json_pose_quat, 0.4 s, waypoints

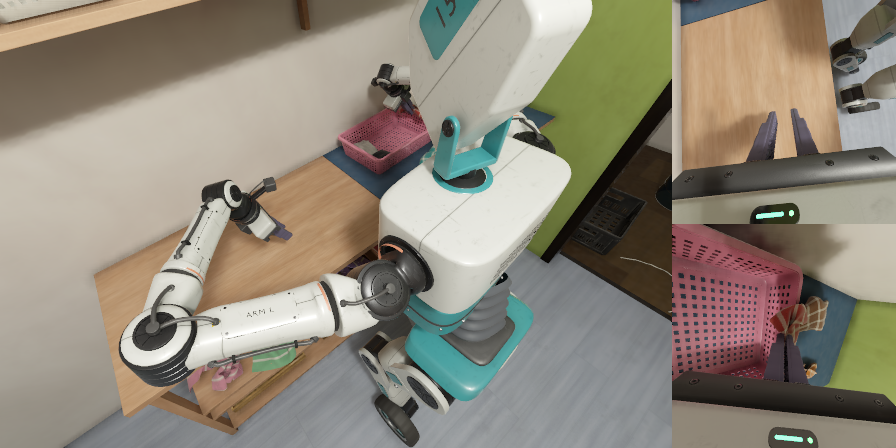R 606 -552 116, 2 -64 -77, -2 -77 64, 3. L 423 218 141, 11 -43 -89, -99 3 -14, 24. Base. Camera -118 419 773, 54 -38 -75, -66 -75 -9
{"right": {"position": [0.606, -0.552, 0.116], "rotation": [0.338, 0.941, -0.003, 0.013], "gripper": 0.003}, "left": {"position": [0.423, 0.218, 0.141], "rotation": [0.109, 0.666, -0.710, 0.202], "gripper": 0.024}, "base": [0.000, 0.000, 0.000]}

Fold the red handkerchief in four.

{"right": {"position": [0.610, -0.515, 0.078], "rotation": [0.331, 0.943, -0.008, 0.002], "gripper": 0.000}}
